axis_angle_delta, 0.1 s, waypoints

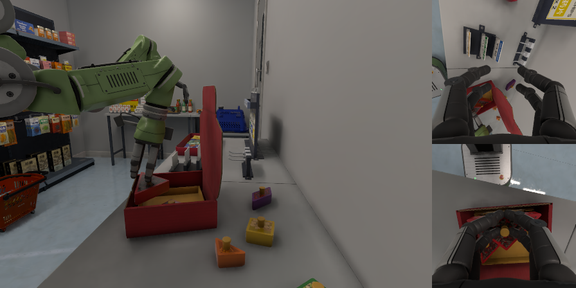R 422 146 872, -25 0 -97, 1 100 0, 0, tips 18 -6 146, 18 7 146, -18 15 146, -18 -13 146. L 525 505 1027, 50 -19 -85, 87 3 50, 46, tips 18 31 146, 18 -31 146, -18 -31 146, -18 31 146. Base. Camera 518 -447 1083, 16 96 -23, 99 -16 1

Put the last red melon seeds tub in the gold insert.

right position: 0.0 -0.1 -0.8; rotation: 0.68 -0.63 0.38 0.6; gripper: 0.0; thumb: 0.0 0.2 -0.1; index: 0.0 -0.4 -0.2; middle: 0.0 -0.5 -0.2; ring: 0.0 0.5 -0.2
left position: 0.0 0.0 0.0; gripper: 4.5; thumb: 0.0 0.1 0.1; index: 0.0 0.1 0.0; middle: 0.0 0.1 0.0; ring: 0.0 -0.1 0.0
base: 0.0 -0.1 0.0
